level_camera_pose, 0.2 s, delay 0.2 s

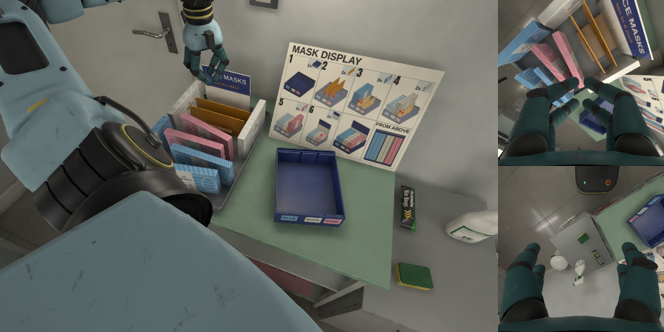R 406 234 40, 0 100 0, -62 0 78, 112, tips 19 -66 131, 19 66 131, -19 66 131, -19 -66 131. L -104 371 548, 0 100 -1, 84 0 54, 5, tips 19 11 130, 19 -10 129, -19 -10 129, -19 10 129. Base. Head 51 54. Camera 640, 0 81 58, 100 0 0
R602559260500600500438500578112t500500500i500500500m500500500r500500500 L474593387500600499584500554005t500500500i500500500m500500500r500500500 B500500500 E500500

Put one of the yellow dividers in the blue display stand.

L469602398500600500559500581012t500503501i500497501m500497501r500504501
